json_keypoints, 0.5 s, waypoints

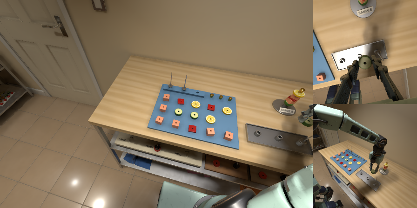R 471 -330 167, 0 0 -100, 2 -100 0, 38. Base. Camera -7 157 659, 60 18 -78, 28 -96 0
{"arm": {"points": [471.1, -330.0, 286.9, 470.7, -300.8, 167.0, 472.0, -358.9, 166.9]}, "base": [0.0, 0.0, 0.000]}

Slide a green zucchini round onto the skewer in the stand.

{"arm": {"points": [471.0, -386.2, 299.4, 470.9, -358.5, 179.3, 472.1, -414.9, 179.5]}, "base": [-0.1, -0.1, 0.000]}
